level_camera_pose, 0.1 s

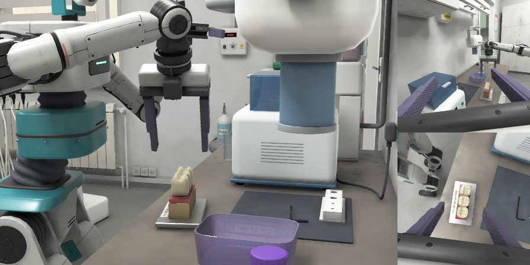R -40 202 1029, 3 93 36, 99 0 -10, 90. L 1 -26 1537, 28 7 -96, -96 -7 -28, 128. Base. Camera 1203, 0 17 99, 100 1 0
R490551507503593536599500490090 L500493634528507404404493472128 B500500500

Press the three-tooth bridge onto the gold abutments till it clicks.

R490543505
